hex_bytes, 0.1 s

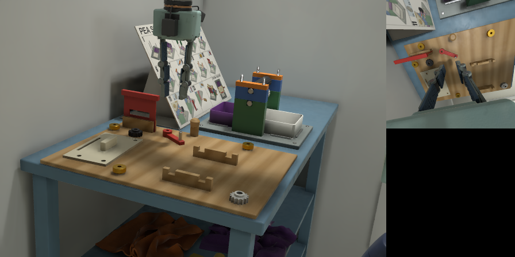R -28 257 1092, 1 100 0, 93 -1 -36, 34. Base. Camera 1262, 2 31 95, 100 -6 0

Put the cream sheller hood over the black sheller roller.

72774785A8097FA7F7C18800800800
